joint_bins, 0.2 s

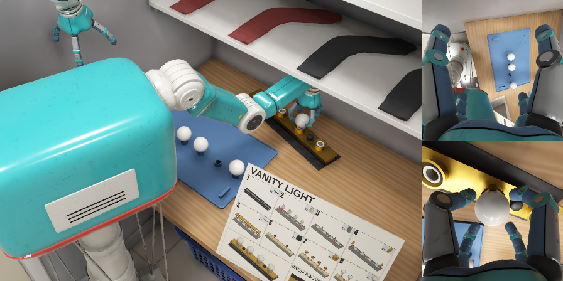R joints 5 40 86 65 -1 -107 112, 68 -783 98, 1 4 -100, -95 30 1, 61, tips 0 -37 123, 38 0 123, 0 37 123, -37 0 123. L joints 153 20 -94 94 133 -59 -117, 272 -141 510, 32 -19 -93, 78 -50 37, 126, tips 0 73 123, 73 0 123, 0 -73 123, -73 0 123. Torso joints 606. Base. Camera -698 70 1157, 58 -36 -73, -51 -86 2

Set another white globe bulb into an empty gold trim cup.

116 130 113 127 151 129 58 123 128 128 128 128 128 128 128 128 128 128 128 128 128 128 128 128 128 128 128 255 128 128 128 128 128 128 128 128 128 128 128 128 128 128 128 128
